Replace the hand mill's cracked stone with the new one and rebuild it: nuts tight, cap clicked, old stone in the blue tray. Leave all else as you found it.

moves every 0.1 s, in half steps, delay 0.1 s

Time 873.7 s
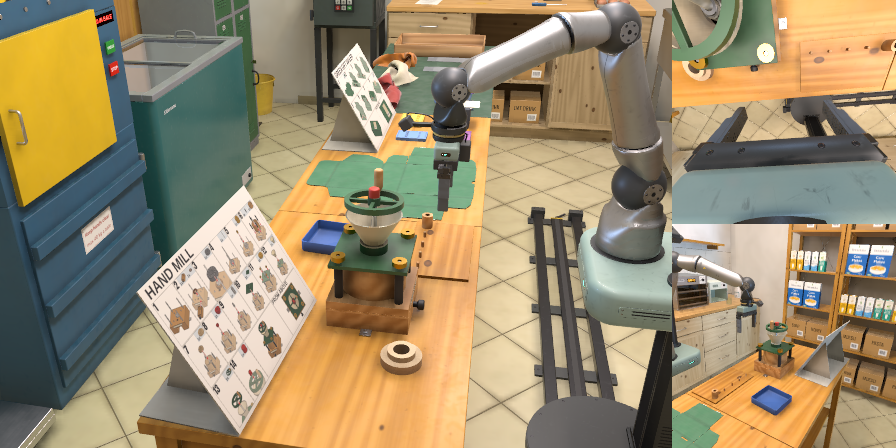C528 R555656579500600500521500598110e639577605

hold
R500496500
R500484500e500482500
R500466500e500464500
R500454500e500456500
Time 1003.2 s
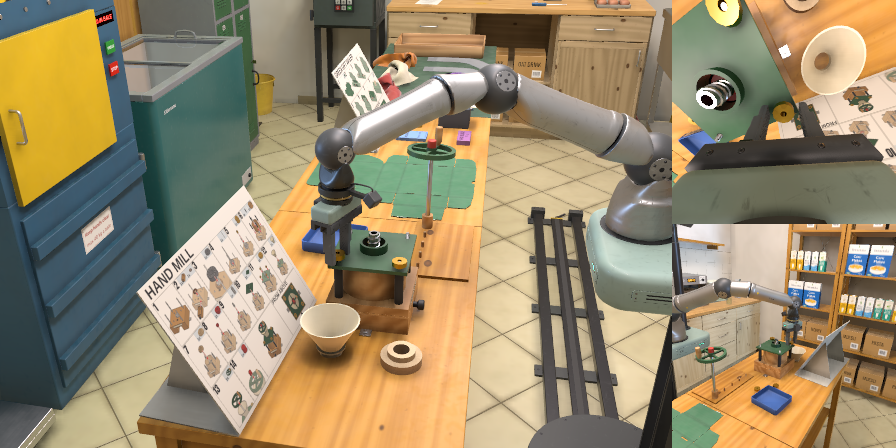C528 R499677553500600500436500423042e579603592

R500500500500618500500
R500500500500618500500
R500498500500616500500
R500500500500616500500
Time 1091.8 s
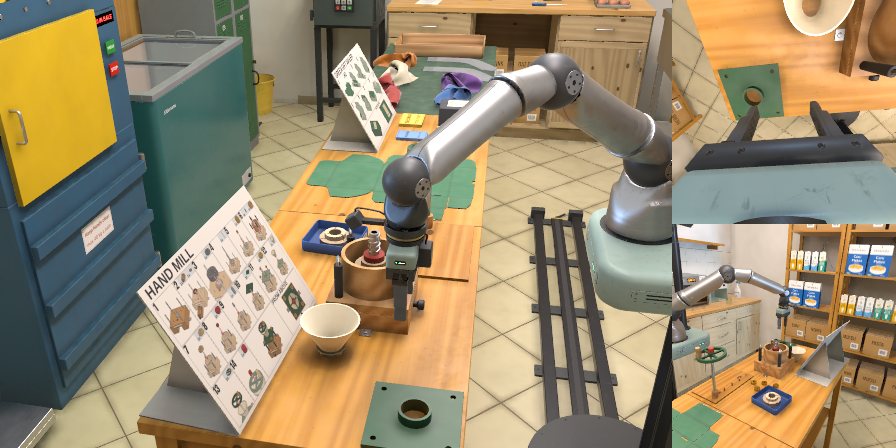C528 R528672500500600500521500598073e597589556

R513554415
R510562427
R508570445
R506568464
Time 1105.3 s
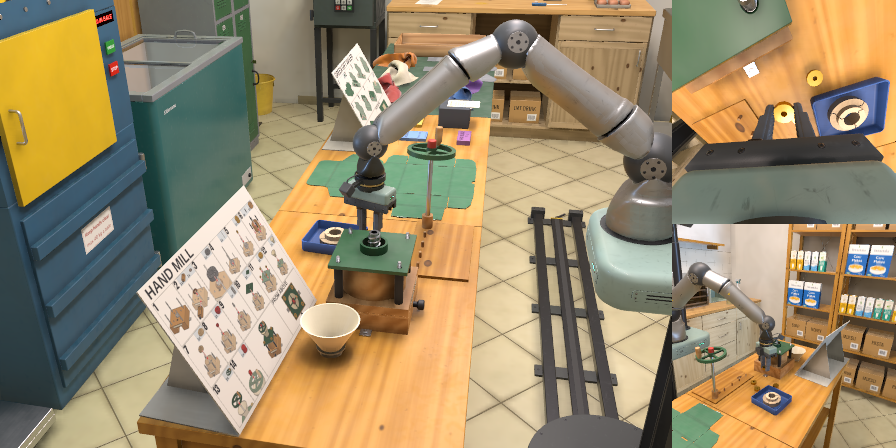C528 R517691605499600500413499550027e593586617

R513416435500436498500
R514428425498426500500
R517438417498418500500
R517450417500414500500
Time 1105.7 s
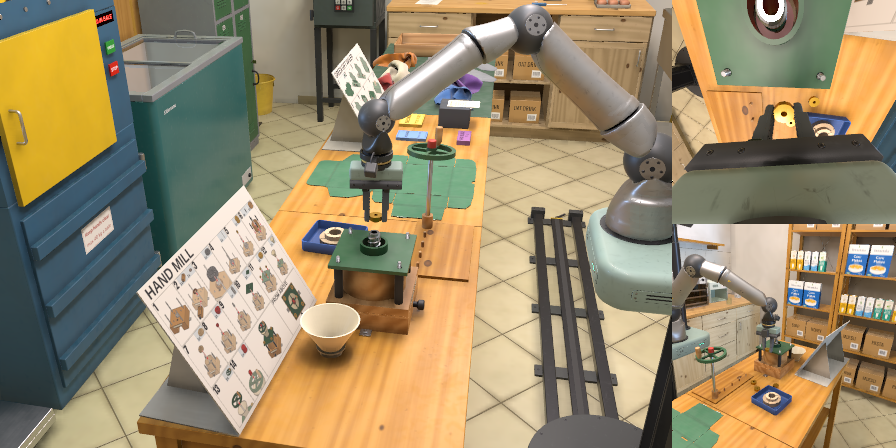C528 R520674590500600500400500500027e599579615

R517462415500412500500
R517470413500412500500
R517476415500412500500
R517484415500412500500
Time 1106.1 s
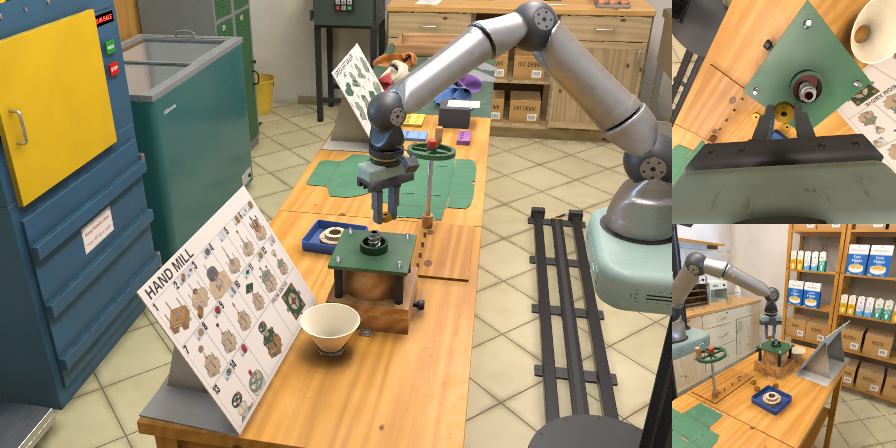C528 R524665571499600500422500438027e600576612

R517492415500414500500
R517504417500416500500
R514516425498422500500
R512530445498442500500
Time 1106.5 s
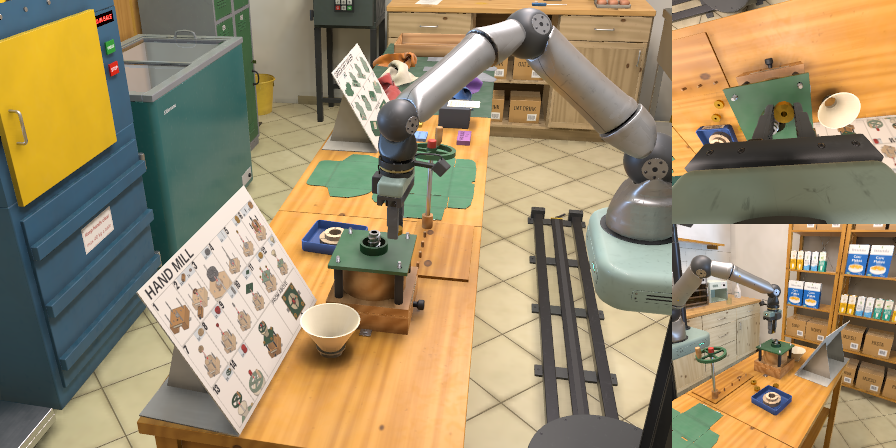C528 R528665553500600500476500403027e596579608

R508538467500466500500
R504536484500484500500
R500530496
R500516500
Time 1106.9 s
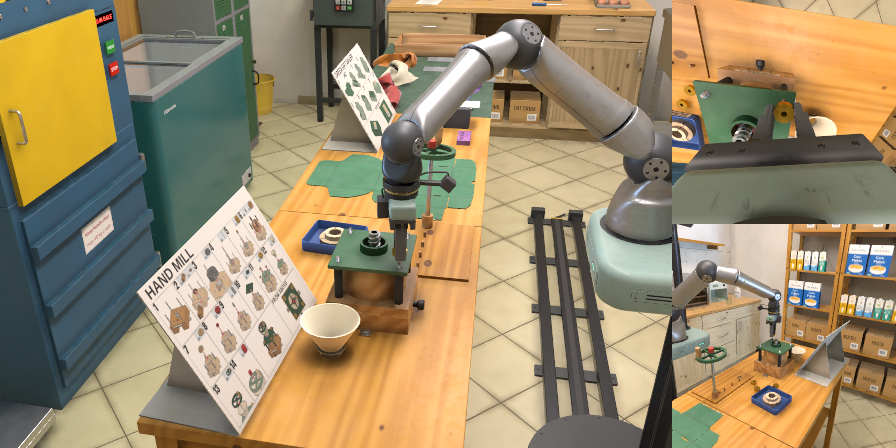C528 R529672546500600500500500400027e592584605

R500504500
hold
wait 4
R500506500
R500512500
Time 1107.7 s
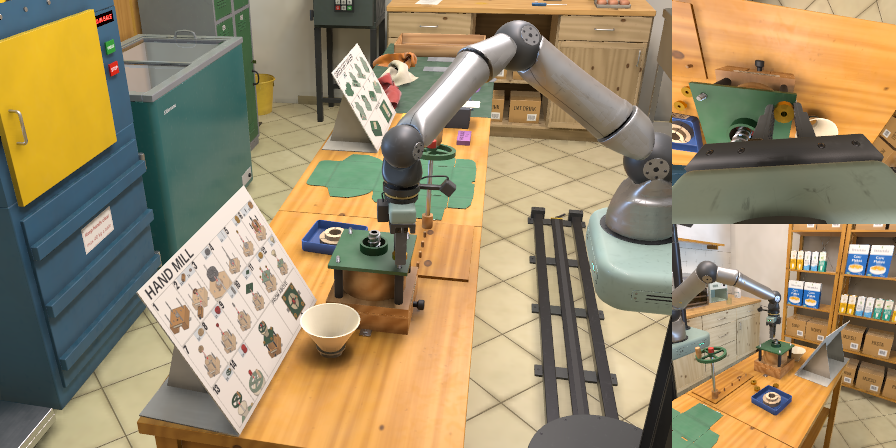C528 R529674546500600499499499400027e591585605

R500514500e493510505
R500512500
R500508500
hold
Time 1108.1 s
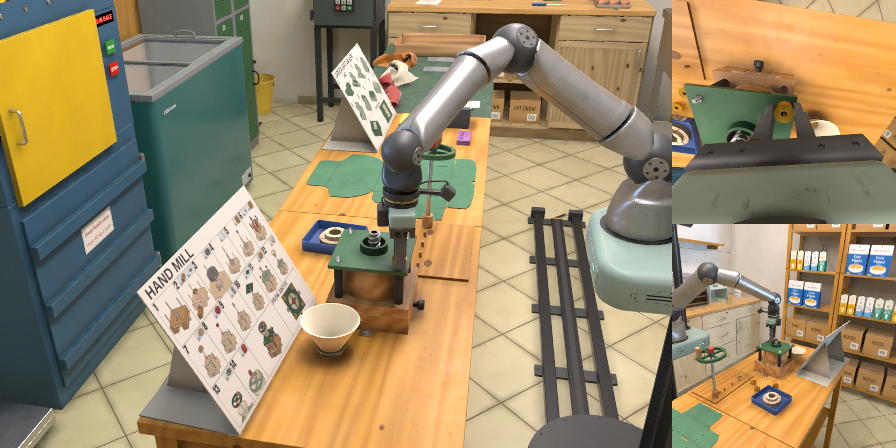C528 R529676546500600499499499400027e590586606

hold
R500502500500548500500
R500502500500596500500
R500502500500612500500
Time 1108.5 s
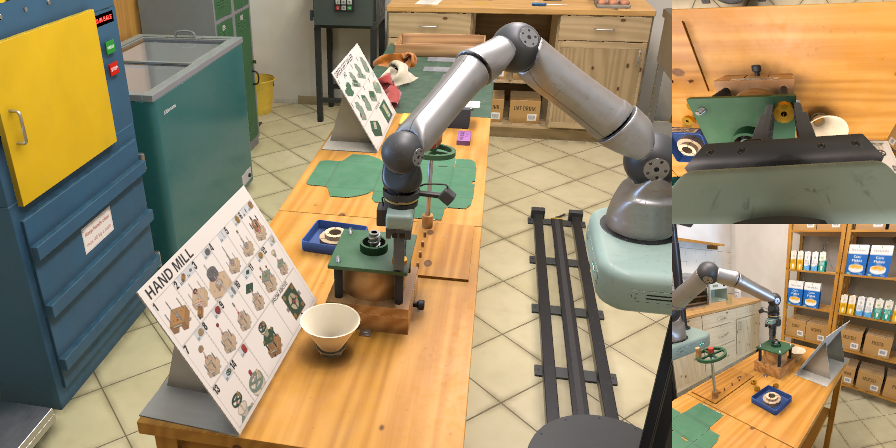C528 R529677546500600500474499403027e591585605

R500502500500614500500
R500502500500614500500
R500502500500614500500
R500502500500614500500
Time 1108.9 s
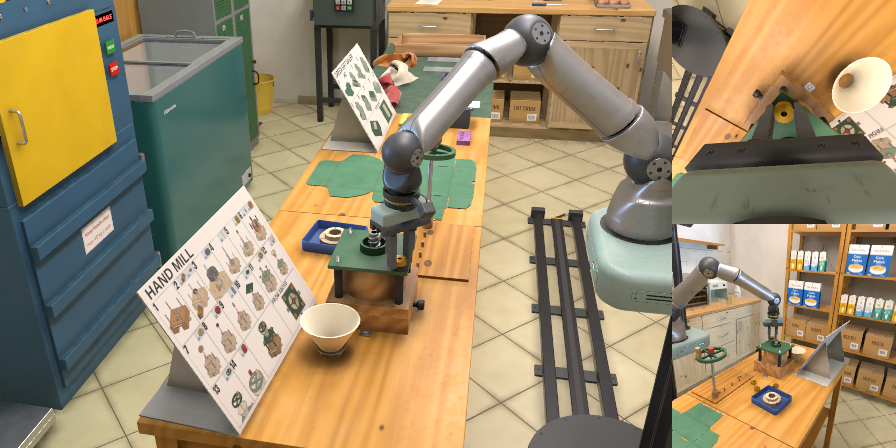C528 R529677546499600500410499457027e594580598

R500502500500614500500
R500502500500614500500
R500502500498614500500
R500502500498614500500e511492475
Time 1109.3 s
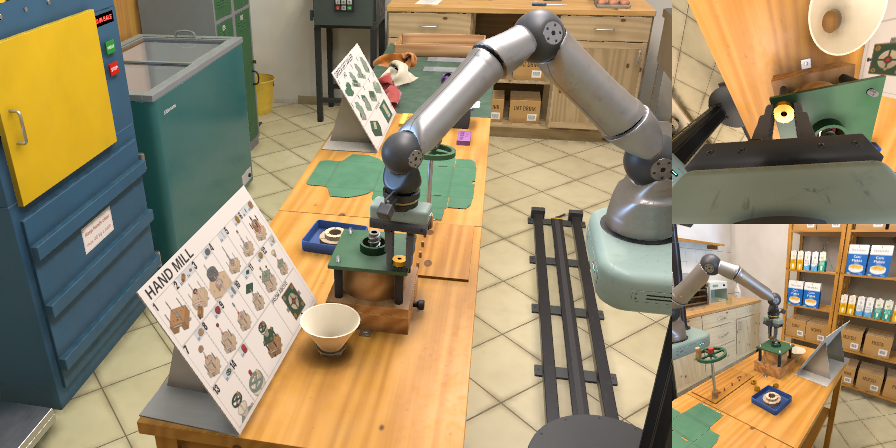C528 R529677546500600500409500542027e597577590

R500502500500614500500
R500502500500614500500
R500502500500614500500
R500502500500612500500
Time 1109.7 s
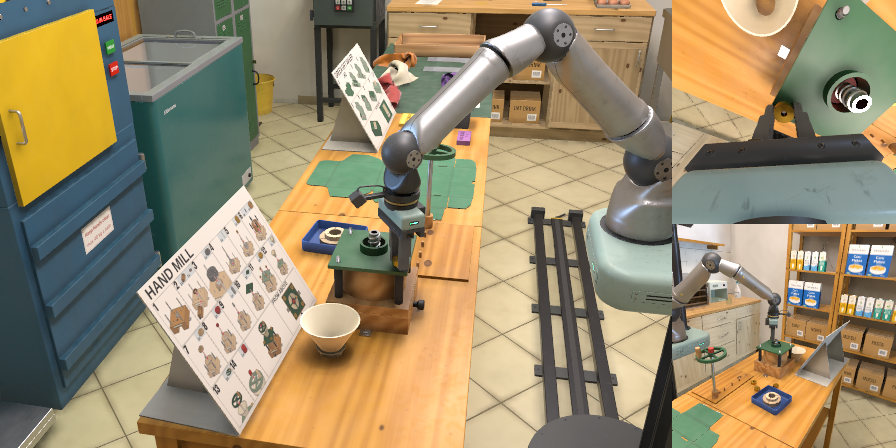C528 R529677546500600500474500597027e600575583

R500502500500614500500
R500502500500614500500
R500502500500614500500
R500502500500614500500
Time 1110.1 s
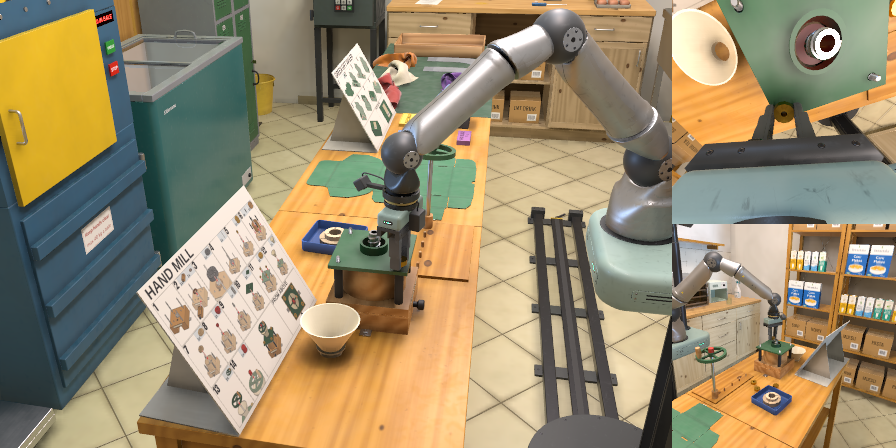C528 R529677546500600500557500582027e602574576

R500502500500614500500
R500502500498614500500
R500502500500614500500
R500502500500614500500e509502477
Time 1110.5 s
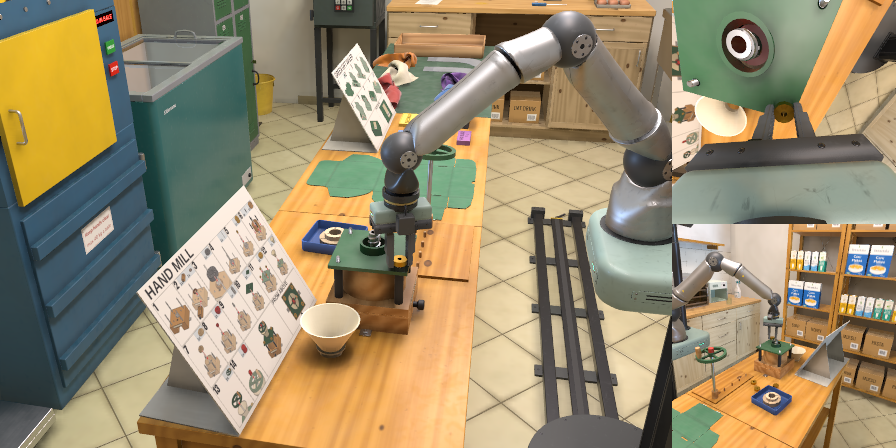C528 R529677546500600500600500508027e605574569

R500502500500612500500
R500502500500612500500
R500502500500606500500
R500502500500566500500
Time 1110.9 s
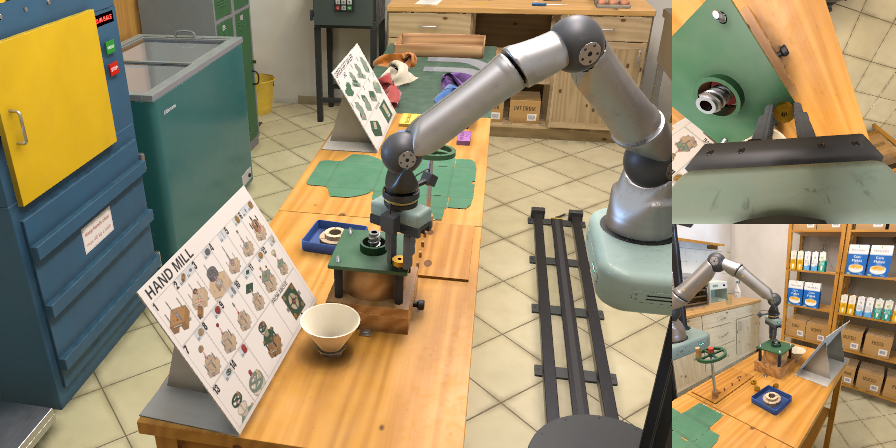C528 R529677546500600500571500430027e607574564

hold
R500502500500504500500
hold
hold
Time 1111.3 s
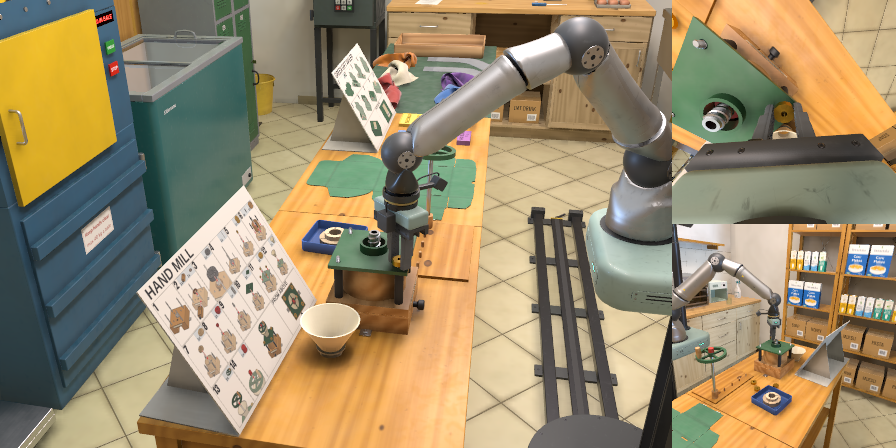C528 R529677546500600500556500417027e608575561

R500502500500498500515
hold
hold
hold
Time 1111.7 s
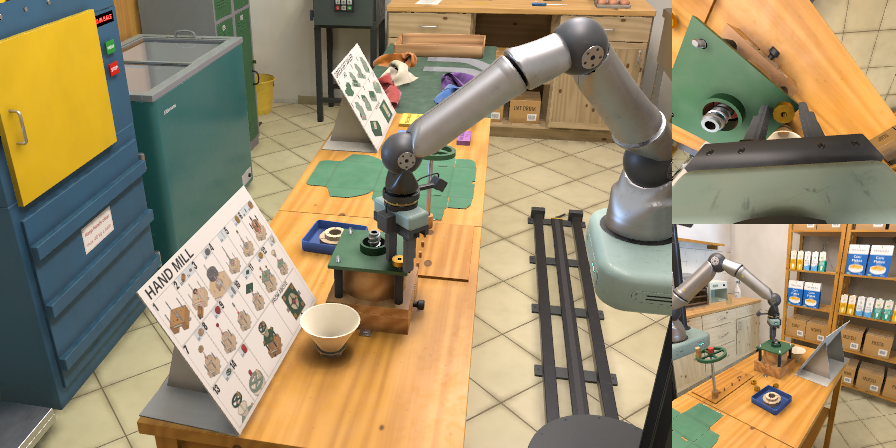C528 R529677546500600500556500417042e608575561

R500500500500492500500
R500500500500450500500
R500500500500406500500
R500500500500386500500
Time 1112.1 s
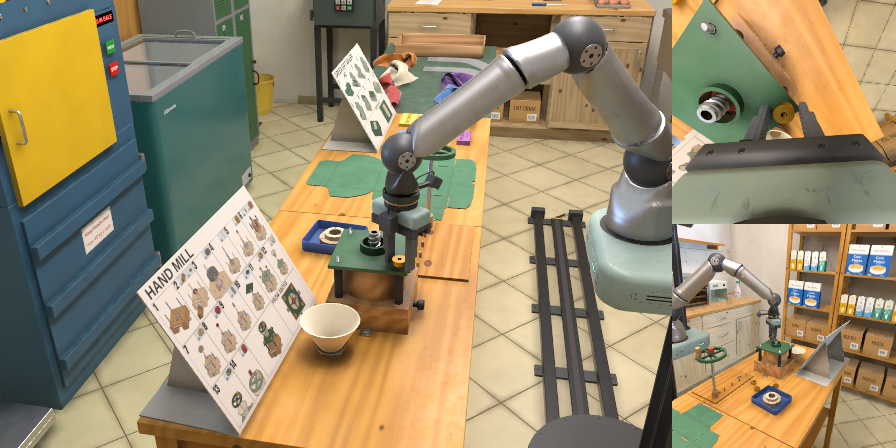C528 R530677546500600500576500435042e607575562

R500500500500384500500
R500498500500384500500
R500498500500384500500
R500500500500382500500
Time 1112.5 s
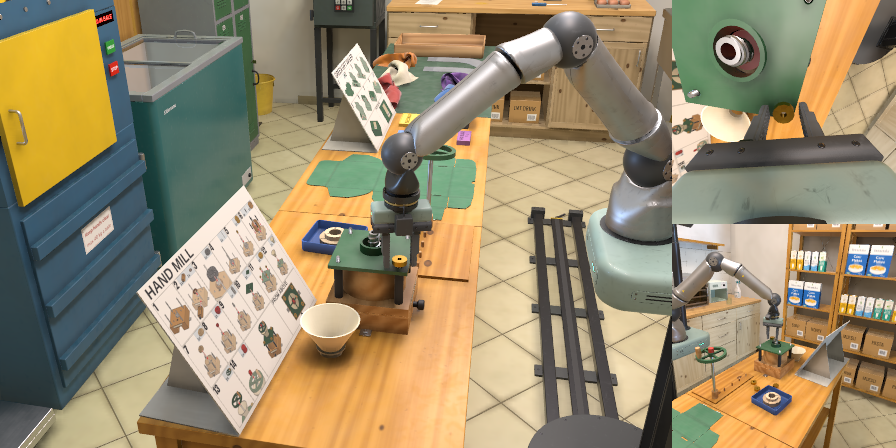C528 R530677546500600500598500518042e605574569

R500500500500382500500
R500500500500384500500
R500500500500384500500
R500502500500382500500
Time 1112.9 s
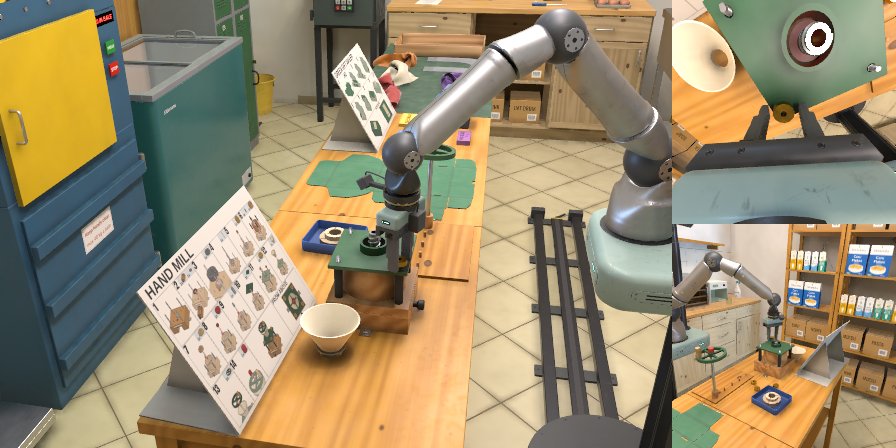C528 R530677546499600500547500588042e603574576

R500500500500382500500
R500500500500384500500
R500500500500384500500e484510538
R500502500500382500500
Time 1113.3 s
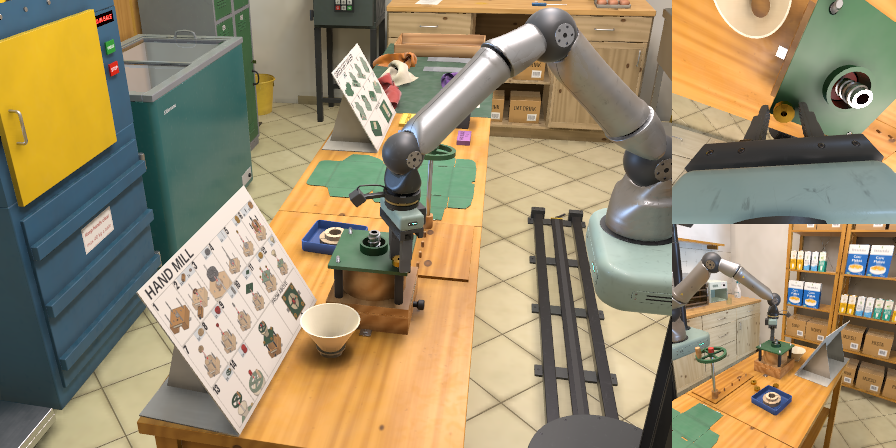C528 R529677546499600500460500592042e600575583

R500500500502382500500
R500500500502384500500
R500500500500384500500
R500502502500384500500
